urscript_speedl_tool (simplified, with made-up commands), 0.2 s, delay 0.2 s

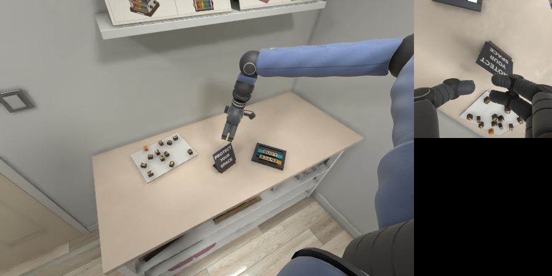R 102 634 667, -16 99 1, -28 -3 -96, 24, tips 0 -24 159, 15 23 161, -15 22 160. Camera 809, 0 70 71, 100 0 0

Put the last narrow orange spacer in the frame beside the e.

speedl(in_tool([-0.219, 0.023, 0.094, -0.08, 0.02, -0.33]), a=5)
rq_move(215)
set_thumb([0.000, 0.000, 0.000])
set_index([0.000, 0.000, 0.000])
set_middle([0.000, 0.000, 0.000])
